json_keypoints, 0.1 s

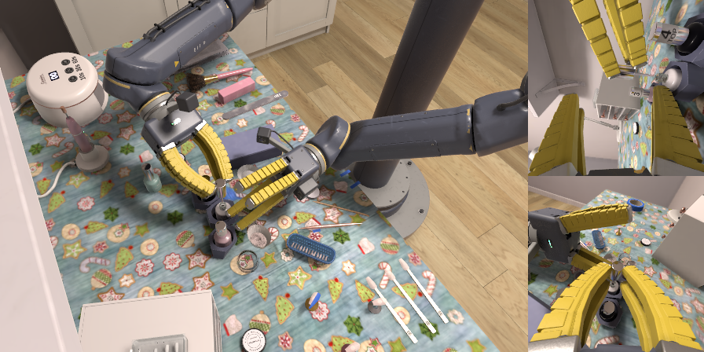R 743 -98 97, 12 86 -50, 99 -11 5, 15. L 759 -42 98, 97 -22 2, -4 -26 -97, 105. Camera 976 173 646, -45 -33 -83, -61 79 2
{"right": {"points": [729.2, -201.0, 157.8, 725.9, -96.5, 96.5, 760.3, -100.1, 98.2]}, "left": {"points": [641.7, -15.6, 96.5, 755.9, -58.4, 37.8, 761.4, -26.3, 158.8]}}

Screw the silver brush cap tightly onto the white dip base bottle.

{"right": {"points": [730.4, -202.1, 156.8, 729.6, -97.8, 95.7, 758.7, -100.9, 97.0]}, "left": {"points": [639.6, -15.5, 88.3, 753.1, -57.9, 26.2, 759.8, -27.4, 151.1]}}
